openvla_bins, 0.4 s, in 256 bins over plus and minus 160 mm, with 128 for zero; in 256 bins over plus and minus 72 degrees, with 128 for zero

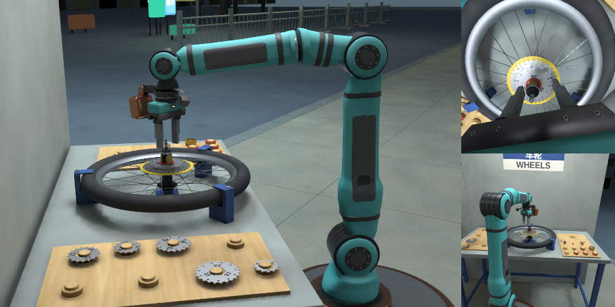R -182 -34 1581, 0 96 28, -58 23 -78, 56. Camera 601, 0 -96 -28

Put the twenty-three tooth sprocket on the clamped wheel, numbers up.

154 171 58 128 131 129 222
